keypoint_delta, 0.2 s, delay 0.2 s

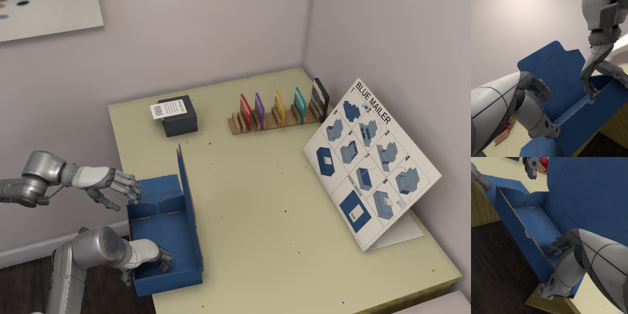R -231 1046 628, -7 100 -6, 78 9 62, 76, tips 11 5 134, 25 96 135, 5 99 138, -11 97 131. L -290 962 785, 61 79 -10, -79 61 5, 61, tips 12 -12 134, 25 -89 135, 6 -89 135, -11 -90 131. Base. Camera 1074, 0 71 71, 100 -1 0

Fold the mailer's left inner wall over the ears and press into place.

R495495500501499501494500495t500500501m501498498r500500500 L508534490450513517474536507t500500500i500500500m500500500r500500500 B500500500
